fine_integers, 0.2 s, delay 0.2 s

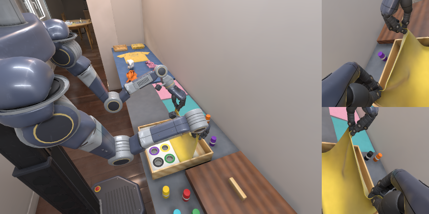R 545 -129 182, -1 0 -100, 78 63 -1, 0, tips 14 51 120, 22 54 126, 4 56 126, -12 48 122, -27 51 109. L 559 83 196, -1 0 -100, -72 69 1, 0, tips 15 -48 123, 22 -56 127, 2 -47 125, -13 -47 121, -28 -48 109. Base. Camera 221 -514 750, 28 73 -63, 93 -37 -1
54455,-12925,18165,-13469,-28298,101,0,1391,5072,12013,2243,5425,12588,426,5585,12588,-1236,4802,12178,-2701,5080,10885,55868,8263,19551,12345,-28812,-123,0,1527,-4755,12300,2161,-5552,12709,230,-4688,12493,-1272,-4688,12134,-2787,-4841,10942,0,0,0

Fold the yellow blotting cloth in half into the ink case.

56666,-13149,16100,-13384,-28152,693,0,1984,7400,10614,1921,3311,11576,474,4538,12030,-1236,4794,12178,-2709,5081,10887,58017,8334,17376,12196,-28773,-813,0,1973,-7948,10426,1818,-2849,11508,511,-3768,11937,-1264,-4733,12116,-2776,-4910,10941,5,-5,-2
